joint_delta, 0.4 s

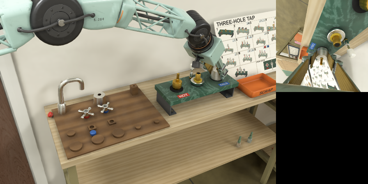R joints -7 80 31 16 30 -23, 1329 212 112, 61 22 -77, -33 94 0, 50. Torso joints 212. Camera 588 -576 720, 35 74 -57, 91 -42 1

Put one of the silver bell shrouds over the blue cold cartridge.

R501502498503502498490
